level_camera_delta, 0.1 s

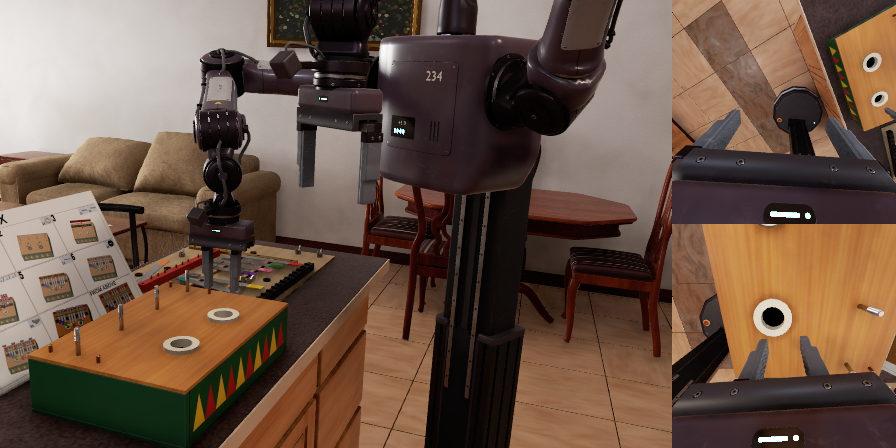R -195 390 1092, 0 100 0, -97 0 24, 40. L 5 136 765, 0 100 0, -63 0 78, 110. Base. Camera 548, 1 24 97, 100 -5 0

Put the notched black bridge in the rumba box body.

R512499553501502500500 L500500500500500500500 B500500500
